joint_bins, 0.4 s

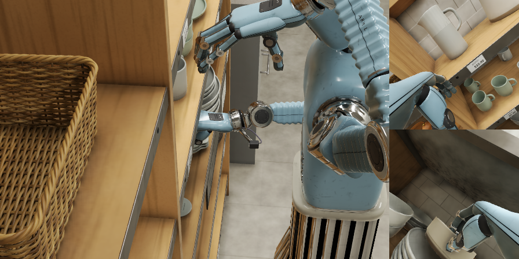R joints -23 23 -7 118 47 -12 -27, 422 -193 132, 51 14 -85, 82 22 53, 1, tips 17 77 126, 24 97 128, 7 92 128, -11 96 123, -27 98 106. L joints 38 129 40 118 130 -93 56, 230 184 675, 0 0 -100, -100 0 0, 108, tips 16 -23 126, 25 -155 127, 7 -155 127, -11 -156 122, -28 -156 103. Torso joints 537. Camera 171 1166 1325, 12 -76 -63, -99 -13 -3

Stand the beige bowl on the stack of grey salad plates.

133 140 108 107 134 163 126 0 128 128 128 128 128 128 128 128 128 128 128 128 128 128 128 128 128 128 128 128 128 128 255 128 128 128 128 128 128 128 128 128 128 128 128 128 128 128 128
